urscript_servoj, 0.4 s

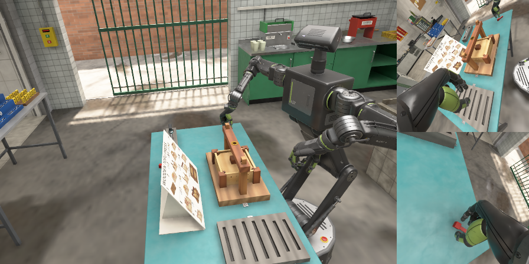R joints 91 100 -125 127 43 -66 102, 268 -446 48, -13 23 -97, 50 -83 -26, 17, tips 15 25 124, 15 69 125, 6 44 74, -10 40 66, -21 39 60. L joints 84 85 -66 100 118 -80 -43, 402 380 310, 1 0 -100, -50 87 0, 19, tips 15 -30 125, 24 -64 126, 6 -64 125, -10 -41 66, -22 -39 59. Torso joints 457. Base. Camera 997 945 903, -30 -82 -49, -92 38 -6
servoj([1.5846, 1.7463, -2.1864, 2.2183, 0.7537, -1.1450, 1.7831]) # right
rq_move(211) # right
set_thumb([0.015, 0.025, 0.124]) # right
set_index([0.015, 0.069, 0.125]) # right
set_middle([0.006, 0.044, 0.074]) # right
set_ring([-0.010, 0.040, 0.066]) # right
set_little([-0.021, 0.039, 0.060]) # right
servoj([1.4613, 1.4837, -1.1570, 1.7495, 2.0597, -1.3911, -0.7535]) # left
rq_move(204) # left
set_thumb([0.015, -0.030, 0.125]) # left
set_index([0.024, -0.064, 0.126]) # left
set_middle([0.006, -0.064, 0.125]) # left
set_ring([-0.010, -0.041, 0.066]) # left
set_little([-0.022, -0.039, 0.059]) # left
set_torso([0.457])
set_base([0.000, 0.000, 0.0000])

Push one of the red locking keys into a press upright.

servoj([1.5187, 1.6750, -2.2274, 2.1668, 0.6937, -1.0764, 1.8745]) # right
rq_move(230) # right
set_thumb([0.015, 0.030, 0.124]) # right
set_index([0.015, 0.065, 0.125]) # right
set_middle([0.006, 0.043, 0.074]) # right
set_ring([-0.010, 0.041, 0.065]) # right
servoj([1.4605, 1.4845, -1.1575, 1.7502, 2.0598, -1.3899, -0.7542]) # left
set_thumb([0.015, -0.029, 0.125]) # left
set_little([-0.021, -0.039, 0.059]) # left
